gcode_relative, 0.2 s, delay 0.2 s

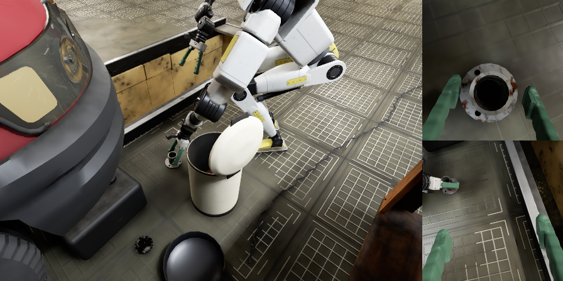R 481 -198 402, 44 37 -82, 64 -76 0, 124. L 588 188 50, 45 12 -88, 26 -97 0, 92. Camera 414 1101 1083, -4 -71 -71, -100 5 0

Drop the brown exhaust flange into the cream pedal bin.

G4 P0
